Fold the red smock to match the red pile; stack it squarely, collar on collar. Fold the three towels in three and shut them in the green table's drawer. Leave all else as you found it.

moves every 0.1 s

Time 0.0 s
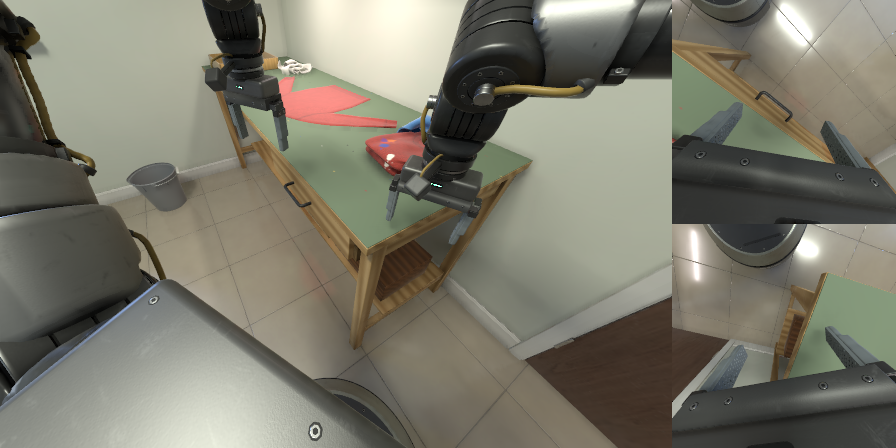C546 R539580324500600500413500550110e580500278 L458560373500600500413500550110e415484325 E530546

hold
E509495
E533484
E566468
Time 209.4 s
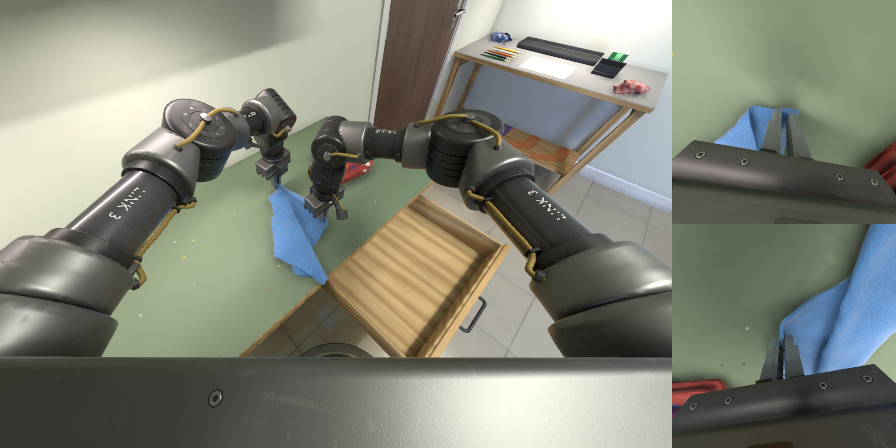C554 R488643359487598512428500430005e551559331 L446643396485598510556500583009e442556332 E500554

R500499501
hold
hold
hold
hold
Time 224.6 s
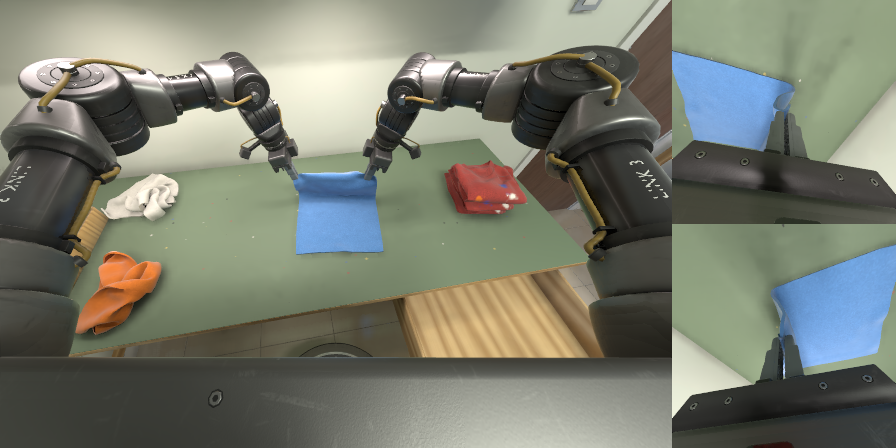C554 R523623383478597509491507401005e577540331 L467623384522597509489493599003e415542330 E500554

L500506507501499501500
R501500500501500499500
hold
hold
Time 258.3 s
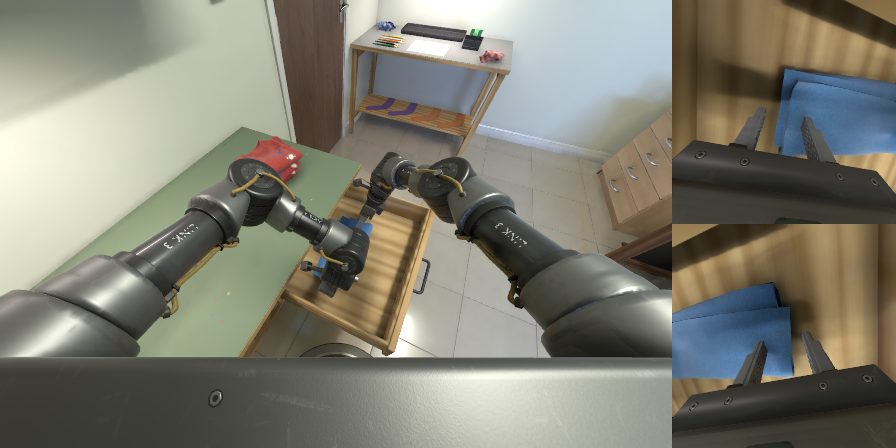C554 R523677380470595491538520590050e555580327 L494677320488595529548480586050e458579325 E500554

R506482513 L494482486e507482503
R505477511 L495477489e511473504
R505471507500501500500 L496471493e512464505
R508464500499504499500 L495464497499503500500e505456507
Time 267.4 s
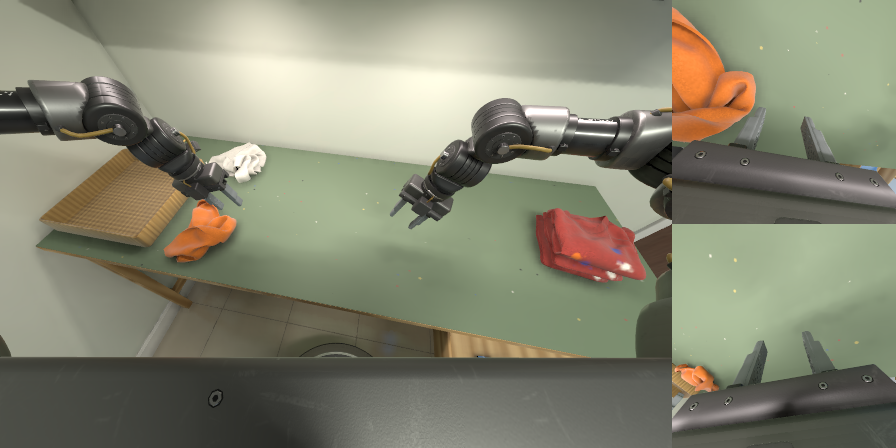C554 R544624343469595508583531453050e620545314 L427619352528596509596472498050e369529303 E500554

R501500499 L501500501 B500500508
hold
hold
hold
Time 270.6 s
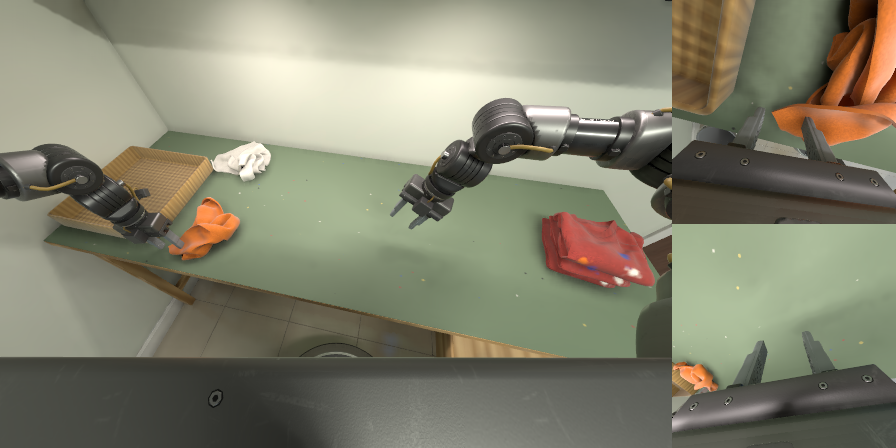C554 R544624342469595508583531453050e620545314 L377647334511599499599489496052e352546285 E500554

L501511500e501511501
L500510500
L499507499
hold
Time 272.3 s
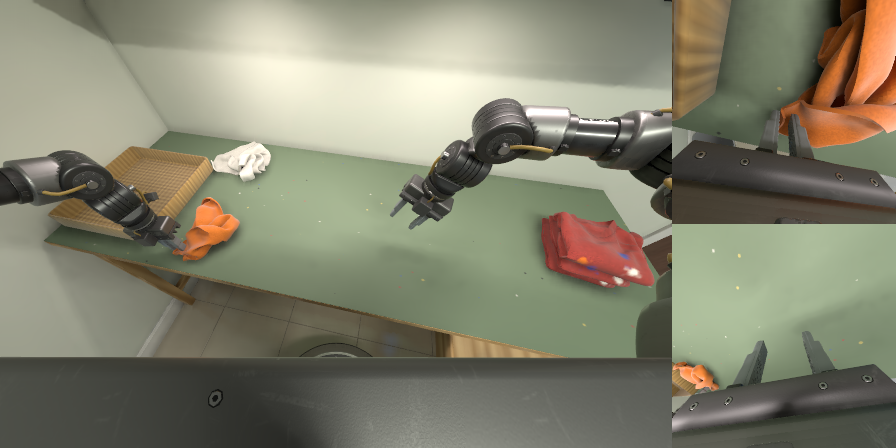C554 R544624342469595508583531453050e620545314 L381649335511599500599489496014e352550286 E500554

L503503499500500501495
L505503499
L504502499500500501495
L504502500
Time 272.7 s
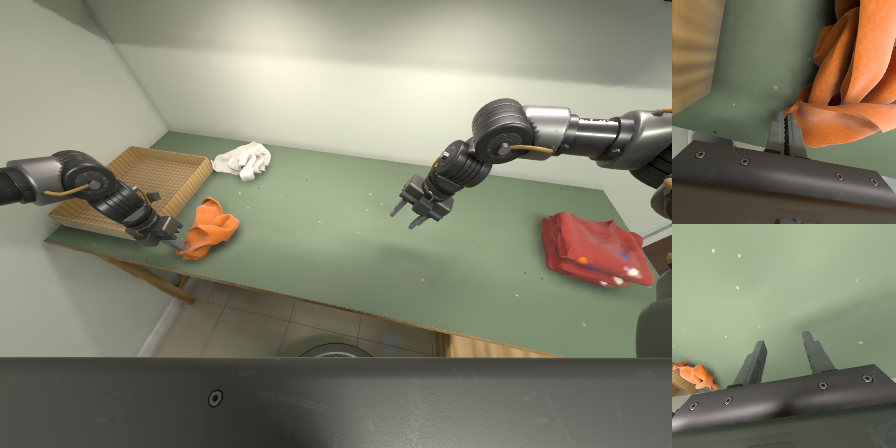C554 R544624342469595508583531453050e620545314 L382649335510599500599490496003e352550286 E500554

L502502500499500500500
hold
L502502499
L502502499500500500490
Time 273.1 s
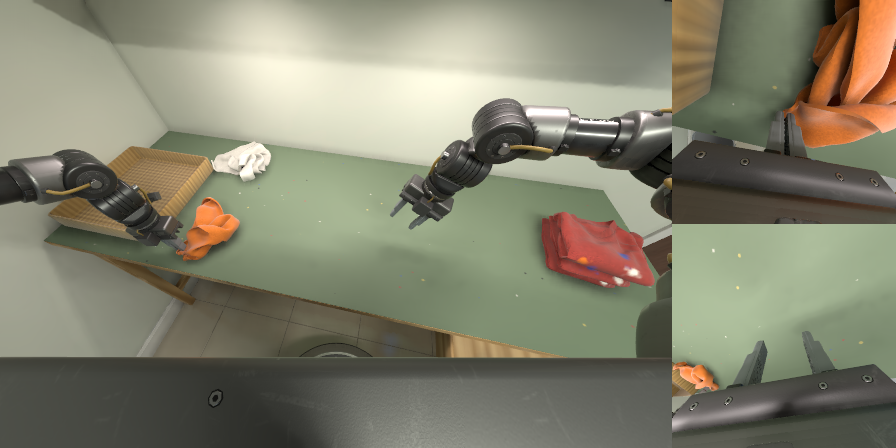C554 R544624342469595508583531453050e620545314 L382649334510599499599490496002e353550287 E500554

hold
hold
L502496501
L504489502
L505483503
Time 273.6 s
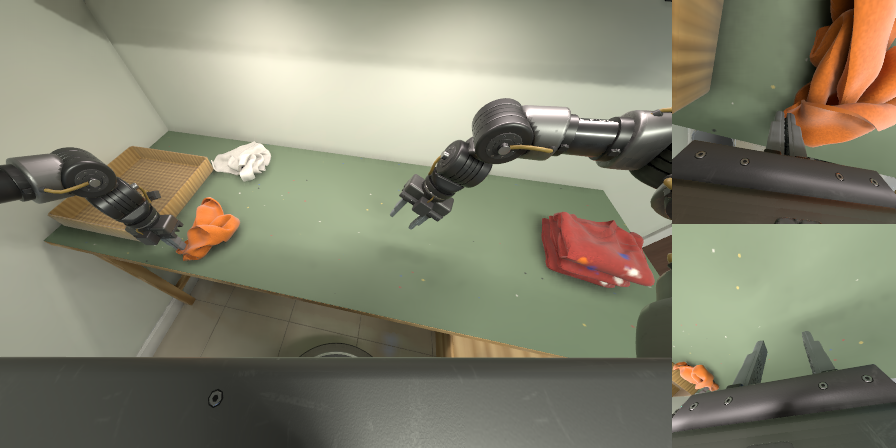C554 R544624342469595508583531453050e620545314 L383647335511599500599489497002e353549287 E500554

L505481503
L506478503500500498500
L507476502500500497500
L508474503500500496500
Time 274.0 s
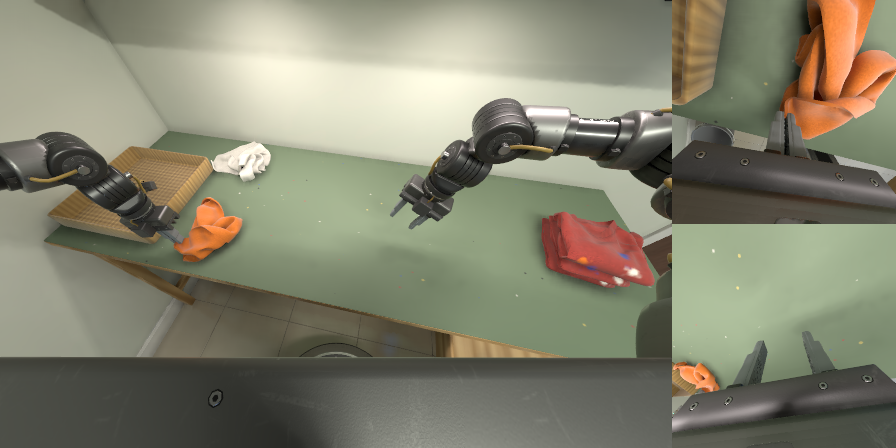C554 R544624342469595508583531453050e620545314 L385639336513599500599487497002e352546286 E500554

L508474503500500496500
R500500500 L509473504499500496500
L510473504499500496500
L510472504500500496500
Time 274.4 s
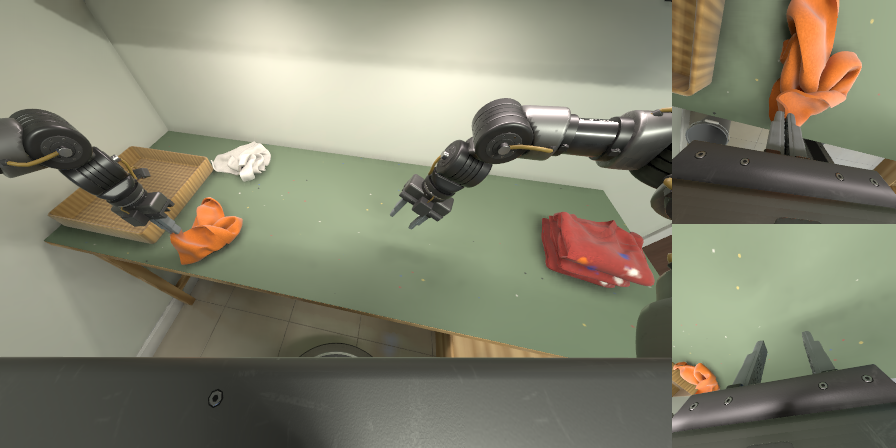C554 R544624342469595508583531453050e620545314 L389629337518598499598482497002e352542285 E500554

L509474504500500497500
L506483502
L503493502500501499500
L501500500
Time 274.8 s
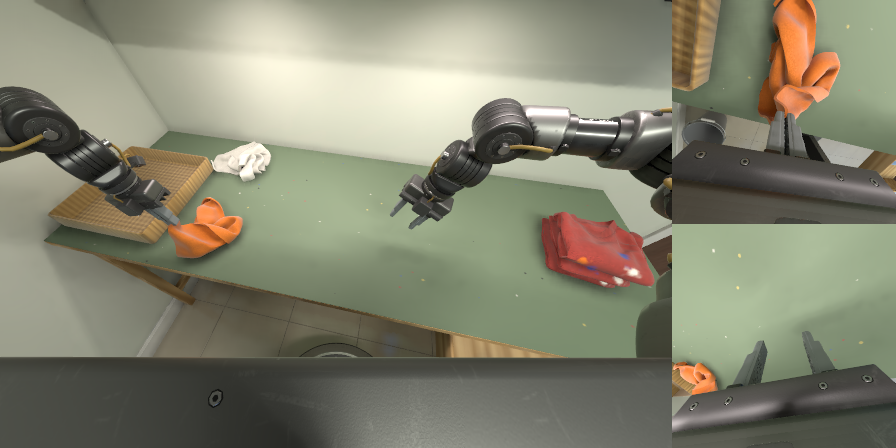C554 R544624342469595508583531453050e620545314 L391622338520598499598480496002e352539285 E500554

hold
hold
hold
hold
L499500500
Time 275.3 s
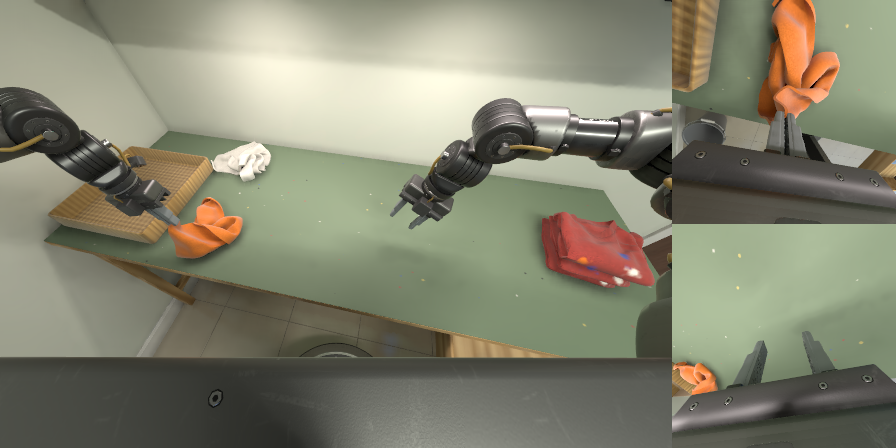C554 R544624342469595508583531453050e620545314 L391622338521598499598479496002e352540285 E500554

hold
hold
hold
R501497500499502502495 L508489502502503498500e501494500
R501495501498503503500 L516479505504505497500e501489499
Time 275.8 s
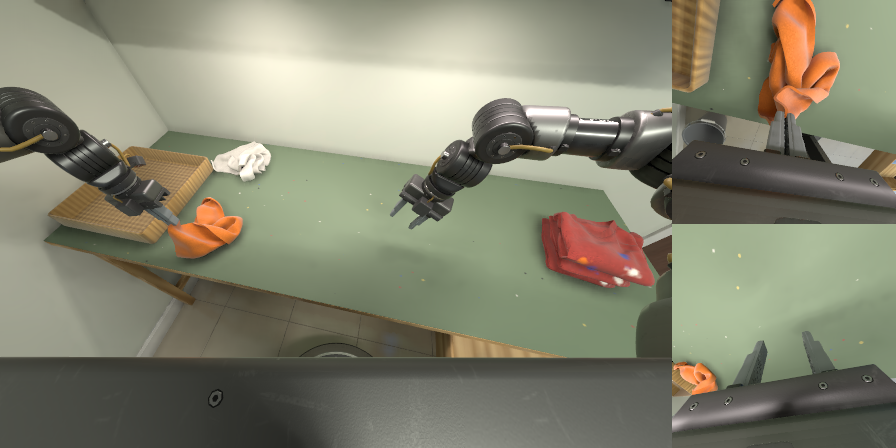C554 R544624342469595508582531452050e621545313 L392621338521598500598479495002e352539285 E500554

R502493502498505504500 L521471507506507496500
R502493502498505505505 L522471506506508496500
R502493502497505505514 L521472507506508495500
R501494502497504505500 L521473507505508496500
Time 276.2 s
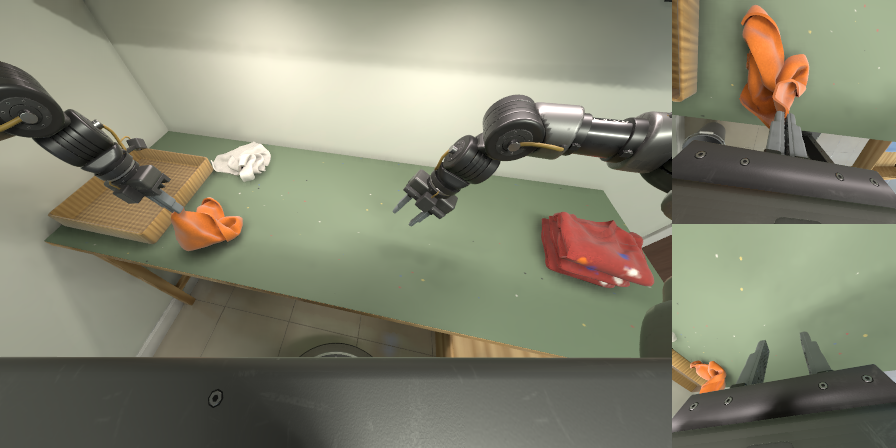C554 R545622343463593507577535446050e623546311 L400610341526596505595475484002e352535284 E500554

R501493502497504505495 L521472507505508496500
R501493502498505505500 L521472506506508496500
R502493501498505504500 L521472506506508496500
R501493501498505504500 L521472506506507496500
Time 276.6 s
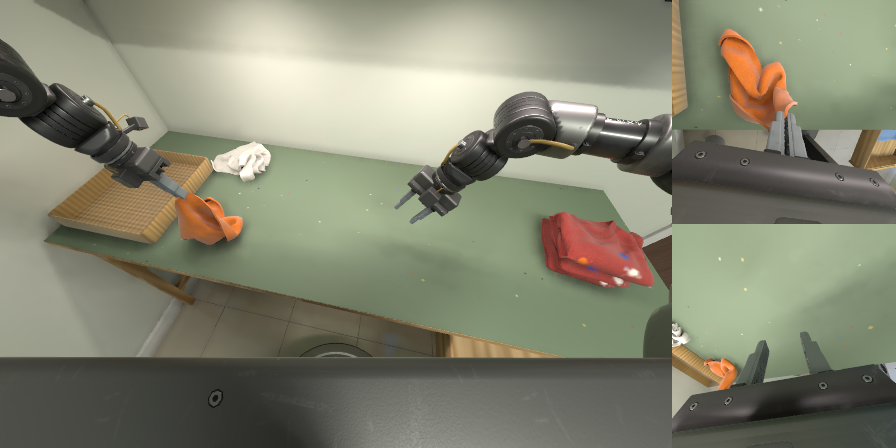C554 R545619344458591507571537440045e626546309 L408600344532594509592472472002e353532285 E500554

R501493502497504504500 L522472506506507496500
R501494502497504505500 L523472506506508495500e504488501
R502493502497505505500 L524472505506510496500
R502493502498505505500 L525471504507511497500
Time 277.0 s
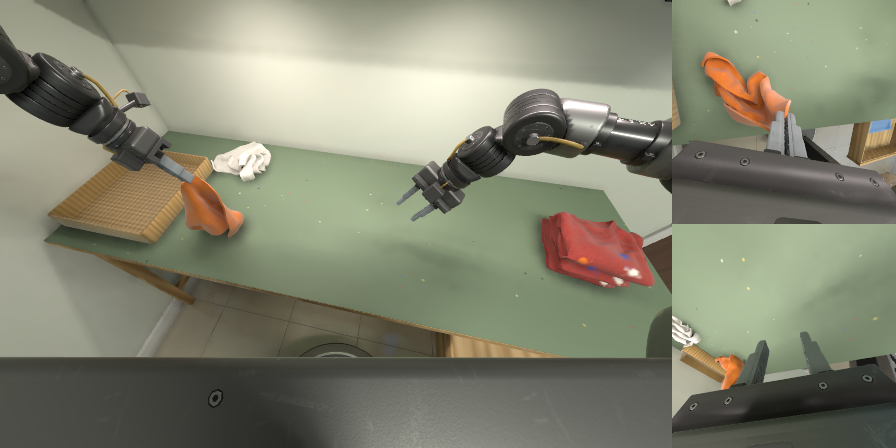C554 R545616345453588506565539435045e629547306 L417589346538592513587470460002e355527286 E500554

R502493502498505505500 L527471503508512498500
R501494501498504504500 L528472502508512498500
R501493502497505504500 L528473502507513497500
R501493502497505505500 L527472502507513497500
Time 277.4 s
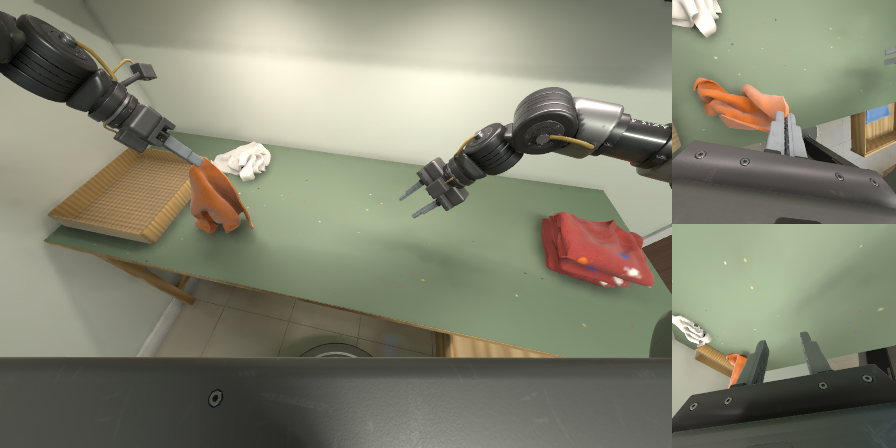C554 R546614345448585507558541430045e631547304 L427578347543589516578473444002e358523288 E500554

R501493502497505505500 L527472502508512497500
R502493502498504505500 L528472502508512498500
R502493501498504505500 L528472502508512498500
R501493502498505505500 L528472502507512498500e512484506
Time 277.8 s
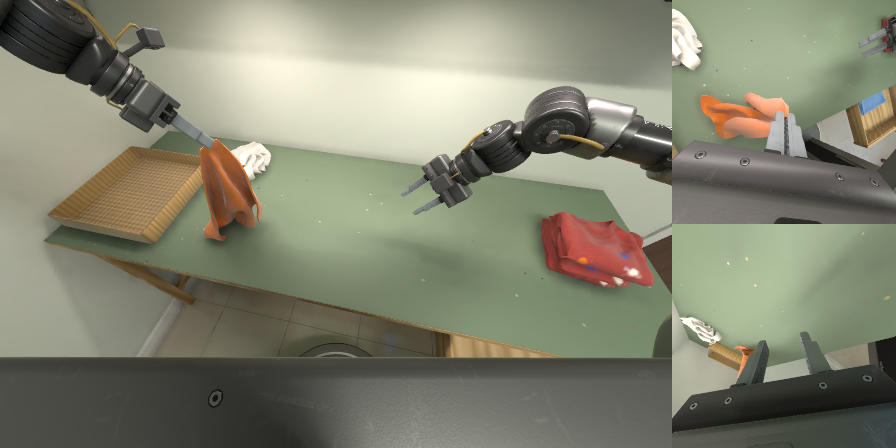C554 R547611346443582507551542425045e634548302 L438567348548586517567477429002e362518291 E500554

R501493502497505504500 L528472502508512497500
R501493502497504504500 L527473502508512498500
R501493501497504504500 L526474501508512499500
R501494502498505505500 L524475501508512500500
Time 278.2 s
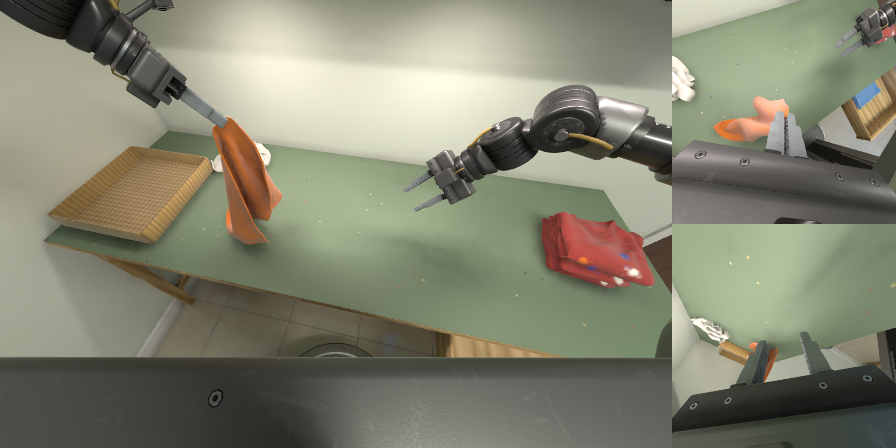C554 R547608347439579508544541420045e635549300 L449556349553583518554484417002e367512293 E500554

R502493502498505505500 L524476500509511500500
R502493501498505505500 L524476500509511501500
R501493501497505505500 L523477499509511501500
R501493502497504505500 L522477500509511501500
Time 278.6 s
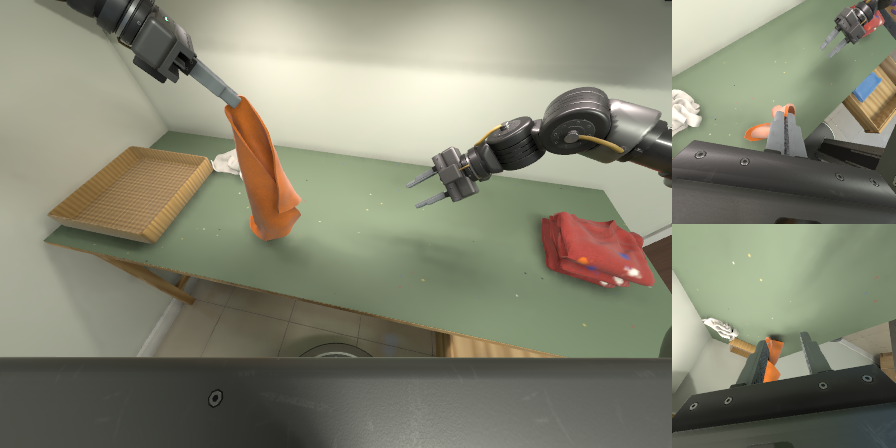C554 R547606348434575510535542416045e638550297 L458547349555581520541494409002e373507295 E500554

R501493502498504504500 L523477500509511501500
R501493502498504504500 L523477500509511501500
R501493501498505505500 L523477500509511501500
R502494502498505505500 L521478500508510501500
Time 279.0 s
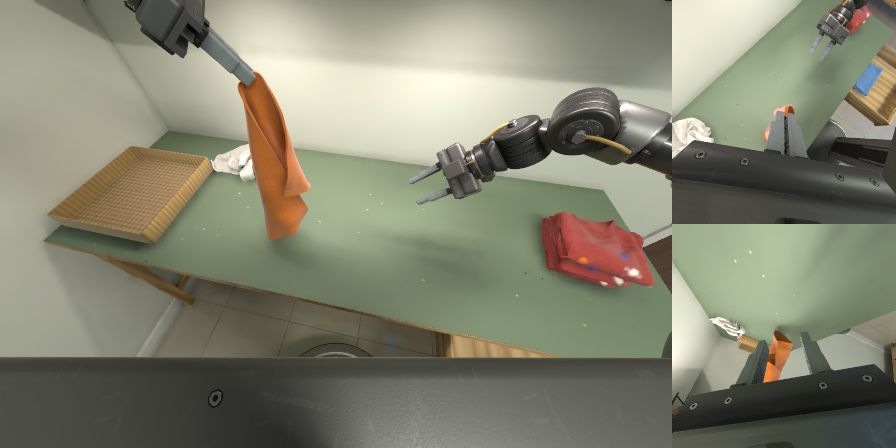C554 R548603349431571511528541413045e639550295 L467538349557580521527506404002e379501297 E500554

R501496501498503503500 L514485500505507500500
hold
L500499500
hold
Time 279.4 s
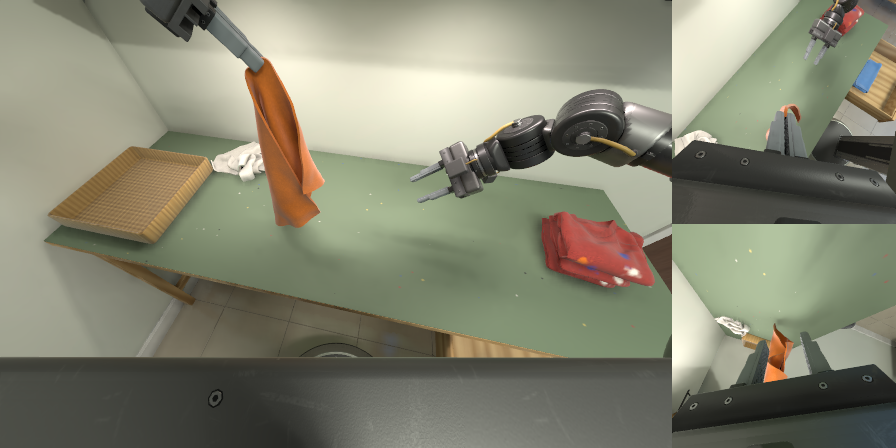C554 R548602349429570512524540412045e640551294 L470534349558579521521510403002e381499298 E500554

hold
hold
L501500499501500501500
L501500500
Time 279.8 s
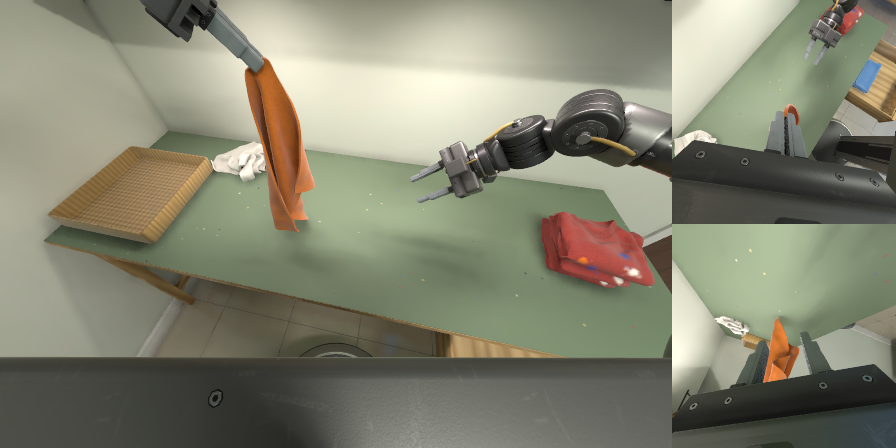C554 R548602349429570512524540412045e640551294 L470534349558579521521510403002e381499298 E500554

hold
L500499500
hold
hold
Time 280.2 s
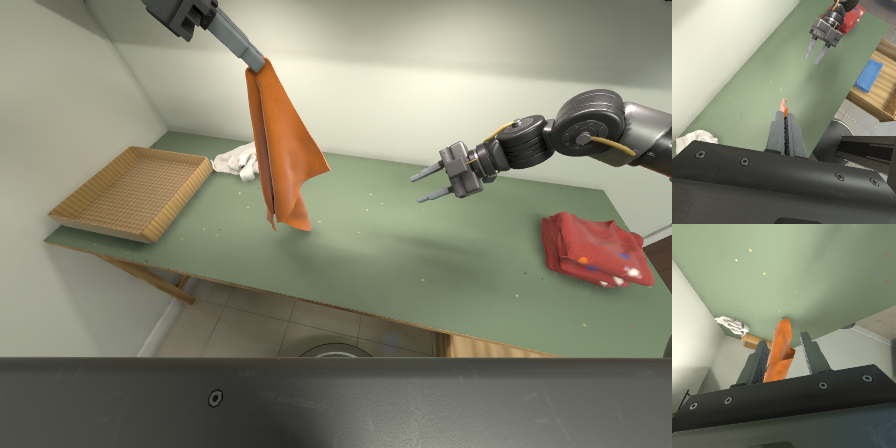C554 R548602349429570512524540412045e640551294 L470534349557579522522511403002e382499298 E500554

hold
hold
hold
hold
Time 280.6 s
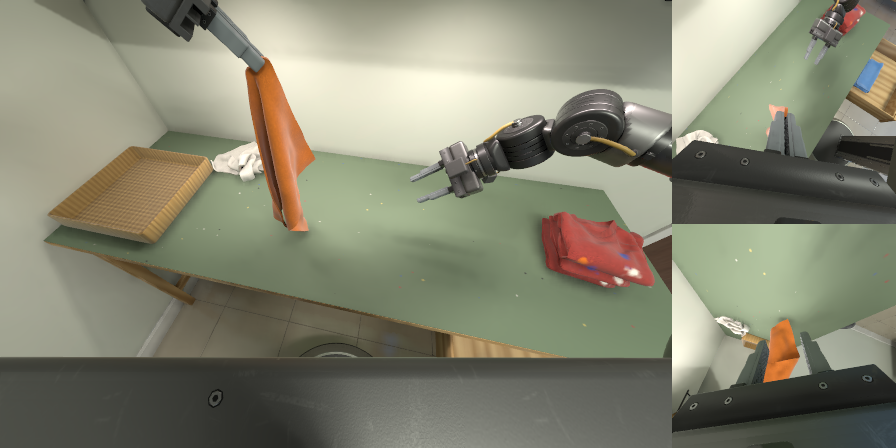C554 R548602349429570512524540412045e640551294 L470534349557579522522511403002e382499298 E500554

hold
hold
hold
hold
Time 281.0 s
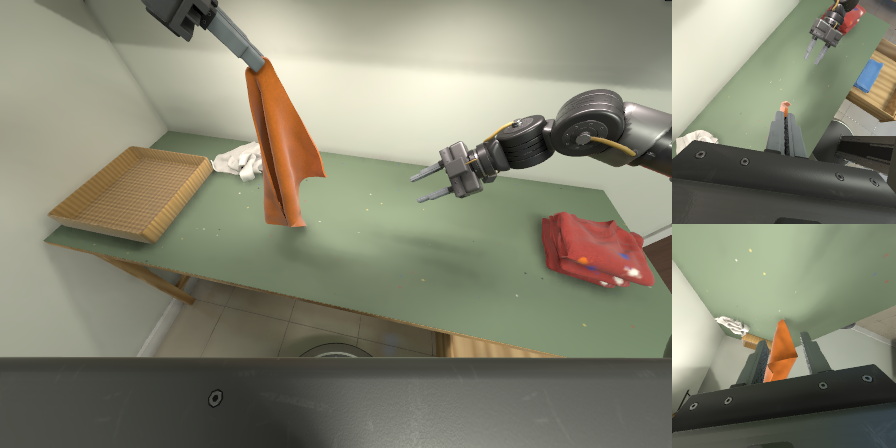C554 R548602349429570512524540412045e640551294 L470534349557579522522511403002e382499298 E500554

hold
hold
hold
hold
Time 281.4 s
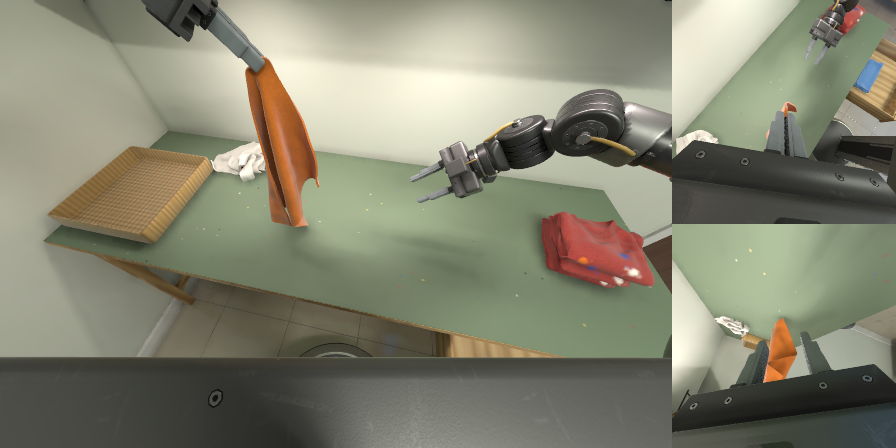C554 R548602349429570512524540412045e640551294 L470534349557579522522511403002e382499298 E500554

hold
hold
hold
hold
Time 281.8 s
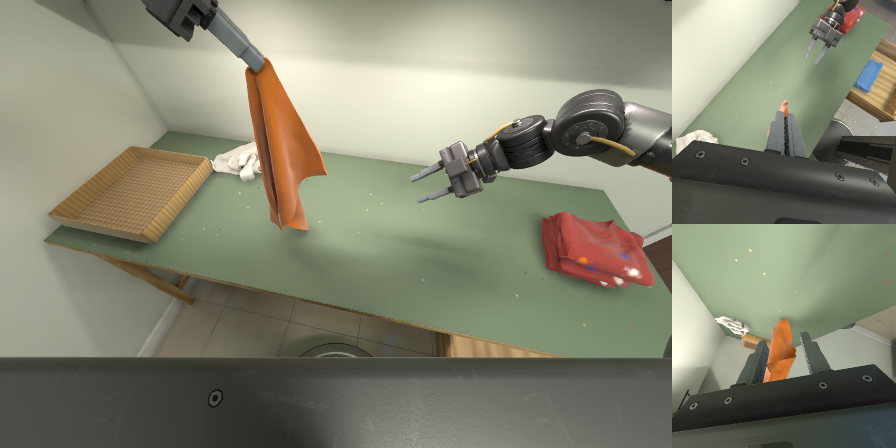C554 R548602349429570512524540412045e640551294 L470534349557579522522511403002e382499298 E500554

hold
hold
hold
hold
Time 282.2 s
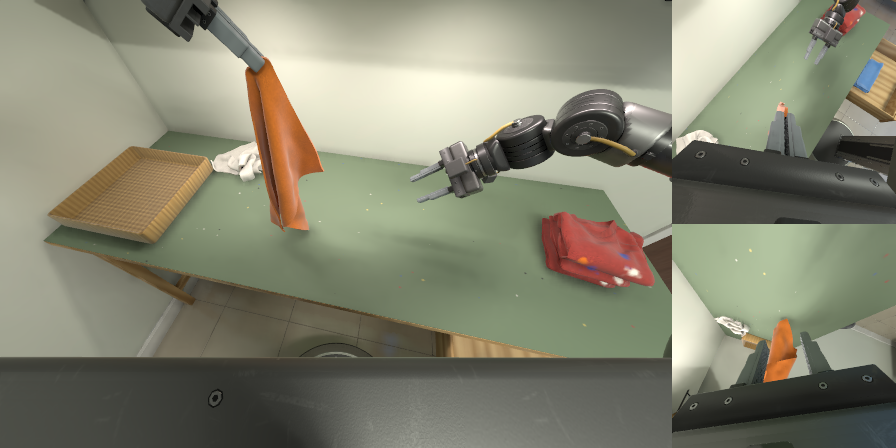C554 R548602349429570512524540412045e640551294 L470534349557579522522511403002e382499298 E500554

hold
hold
hold
hold
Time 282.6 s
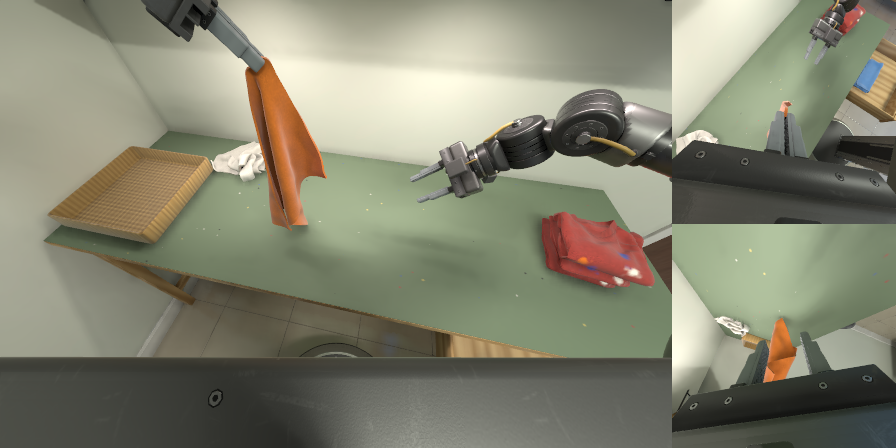C554 R548602349429570512524540412045e640551294 L470534349557579522522511403002e382499298 E500554

hold
hold
hold
hold
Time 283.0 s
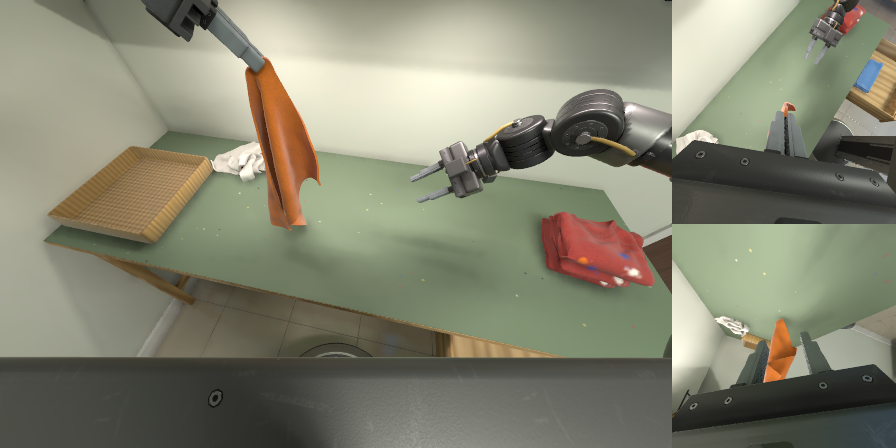C554 R548602349429570512524540412045e640551294 L470534349557579522522511403002e382499298 E500554

hold
hold
hold
hold
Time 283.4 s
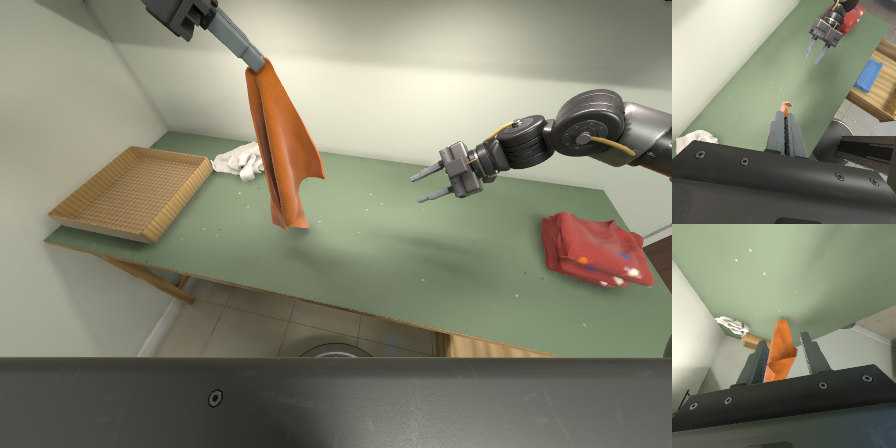C554 R548602349429570512524540412045e640551294 L470534349557579522522511403002e382499298 E500554

hold
hold
hold
hold
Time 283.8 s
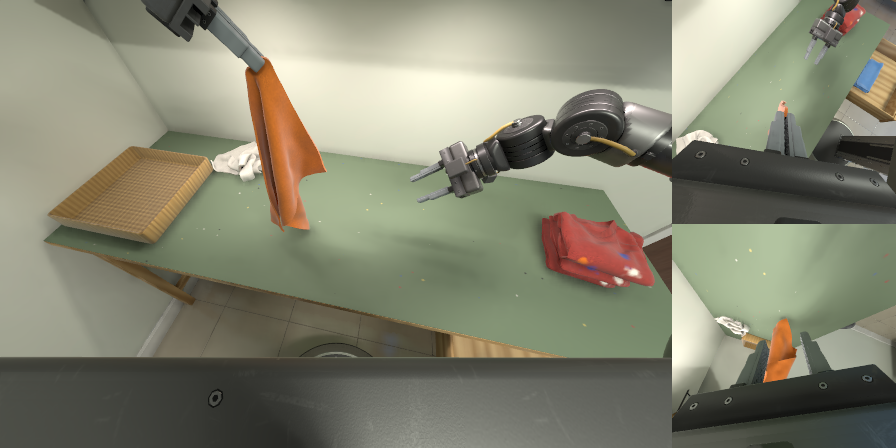C554 R548602349429570512524540412045e640551294 L470534349557579522522511403002e382499298 E500554

hold
hold
hold
hold
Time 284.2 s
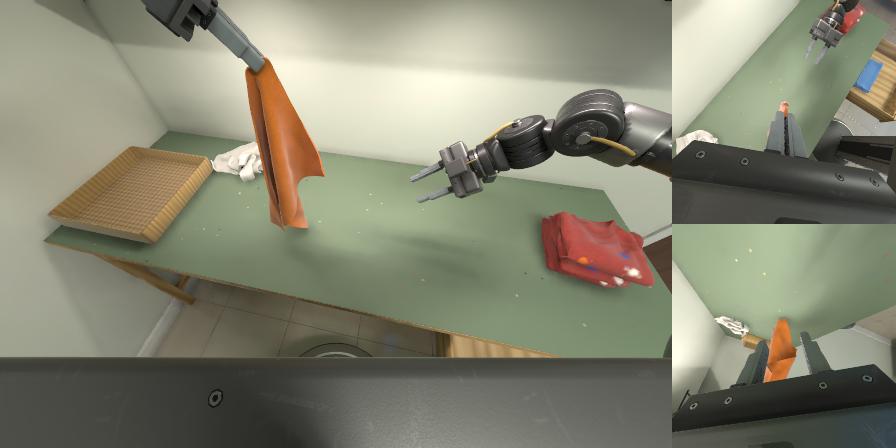C554 R548602349429570512524540412045e640551294 L470534349557579522522511403002e382499298 E500554

hold
hold
hold
hold
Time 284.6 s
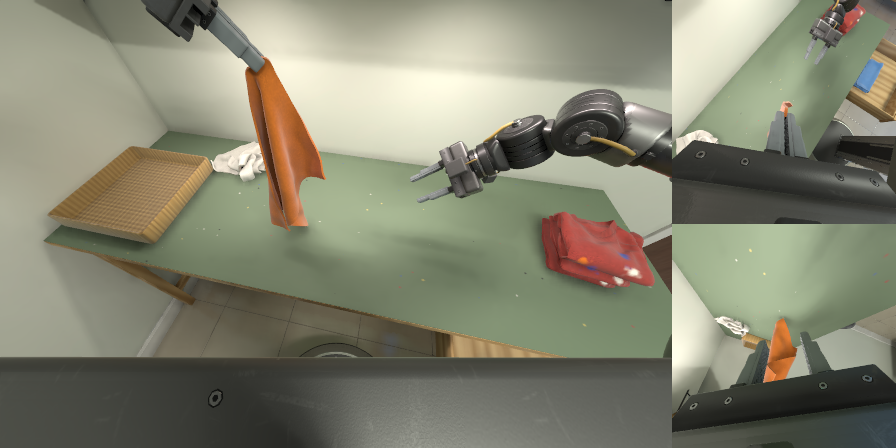C554 R548602349429570512524540412045e640551294 L470534349557579522522511403002e382499298 E500554

hold
hold
hold
hold
hold
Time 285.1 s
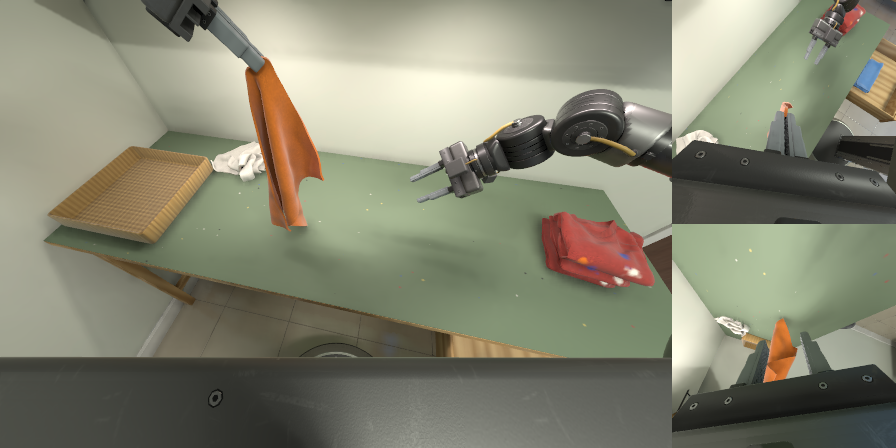C554 R548602349429570512524540412045e640551294 L470534349557579522522511403002e382499298 E500554

hold
hold
hold
hold
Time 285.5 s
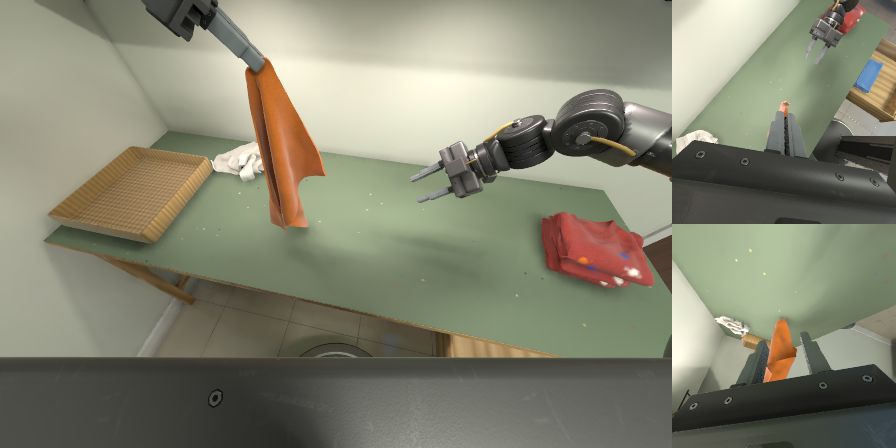C554 R548602349429570512524540412045e640551294 L470534349557579522522511403002e382499298 E500554

hold
hold
hold
hold
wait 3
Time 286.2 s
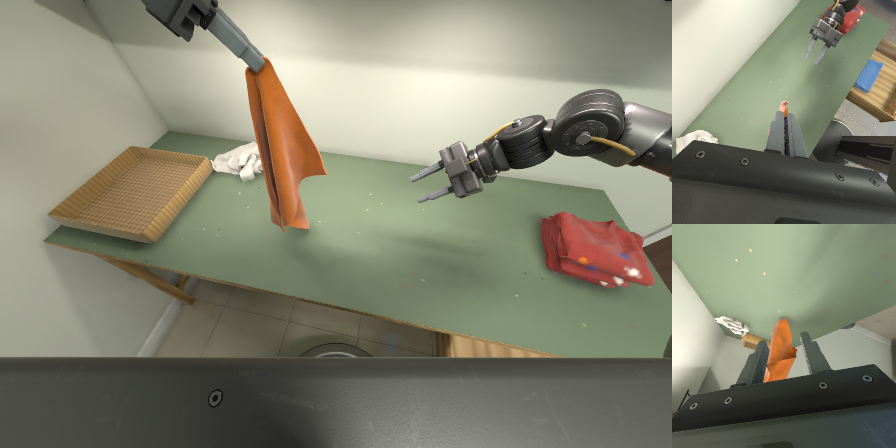C554 R548602349429570512524540412045e640551294 L470534349557579522522511403002e382499298 E500554

hold
hold
hold
hold
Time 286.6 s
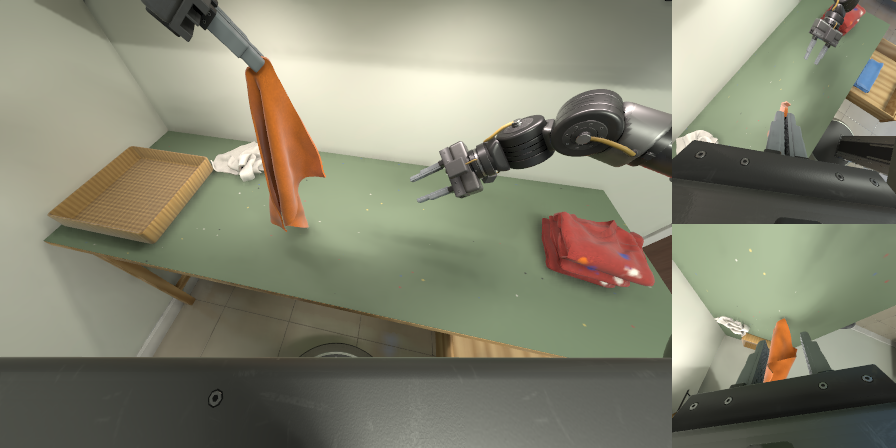C554 R548602349429570512524540412045e640551294 L470534349557579522522511403002e382499298 E500554

hold
hold
hold
hold
hold
